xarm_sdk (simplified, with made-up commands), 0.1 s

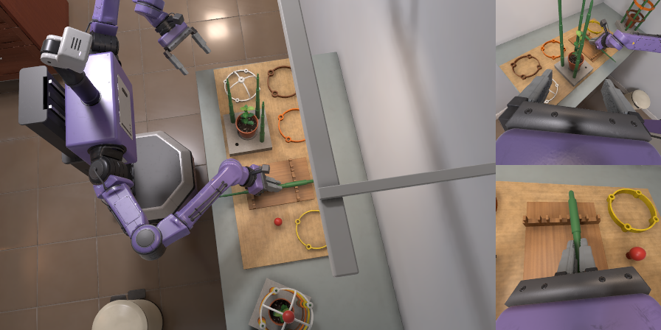R 624 -344 44, 73 -17 -66, 2 -96 27, 11. L 412 42 309, 52 -62 -59, -76 -65 0, 94. Base. Camera 498 -697 1477, 2 30 -95, 99 -14 -2
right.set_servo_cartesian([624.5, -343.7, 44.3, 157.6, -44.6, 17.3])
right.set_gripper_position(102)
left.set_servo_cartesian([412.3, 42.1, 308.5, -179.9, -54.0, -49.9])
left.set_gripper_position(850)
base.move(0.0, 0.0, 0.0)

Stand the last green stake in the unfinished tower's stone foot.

right.set_servo_cartesian([624.6, -343.8, 44.2, 157.6, -44.5, 17.5])
right.set_gripper_position(0)
base.move(-0.1, 0.0, 0.0)
